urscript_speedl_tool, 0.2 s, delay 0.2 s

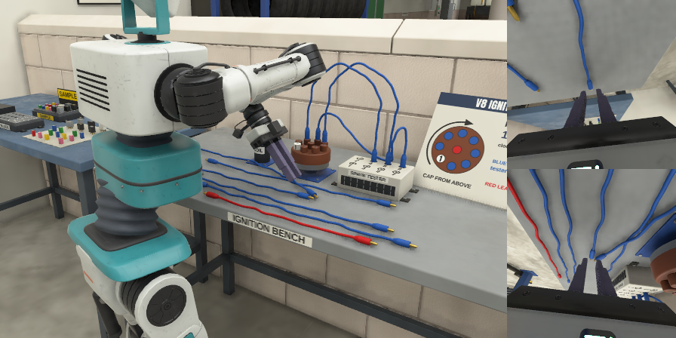R 111 458 1195, 52 77 -37, 58 0 81, 21. L -334 457 1519, -52 77 38, -59 0 -81, 25. Base. Camera 521, 0 34 94, 100 1 0

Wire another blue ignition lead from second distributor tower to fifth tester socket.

speedl(in_tool([0.008, -0.001, 0.095, 0.00, 0.00, 0.00]), a=5) # right
rq_move(214) # right
speedl(in_tool([0.010, -0.004, 0.095, 0.00, 0.00, 0.00]), a=5) # left
rq_move(206) # left
set_base([0.000, 0.000, 0.00])
